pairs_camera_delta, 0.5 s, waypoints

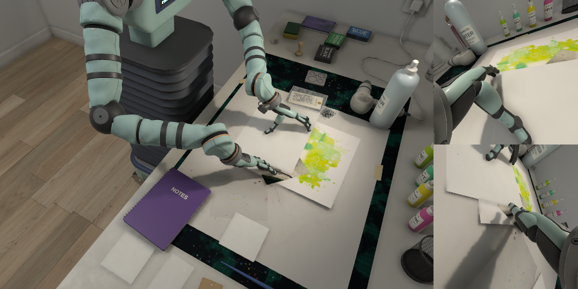R 86 101 921, -1 75 66, 98 -11 15, 24, tips 47 88 62, 23 120 81, 3 129 85. L 240 -36 1028, 7 87 48, -100 8 0, 81, tips 13 32 89, 18 -110 90, 3 -112 90. Camera 776, -1 -63 -78

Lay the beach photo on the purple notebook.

R: position x=-90 y=-38 z=+32 rotation rx=+0.3 ry=-0.2 rz=+0.7 grip=+1 thumb thumb_x=+0 thumb_y=+0 thumb_z=+0 index index_x=+0 index_y=+1 index_z=+0 middle middle_x=+0 middle_y=+0 middle_z=+0 | L: position x=+0 y=+6 z=+8 rotation rx=-0.4 ry=-0.3 rz=+0.0 thumb thumb_x=-6 thumb_y=-2 thumb_z=+2 index index_x=+0 index_y=-1 index_z=+0 middle middle_x=-3 middle_y=+10 middle_z=+6
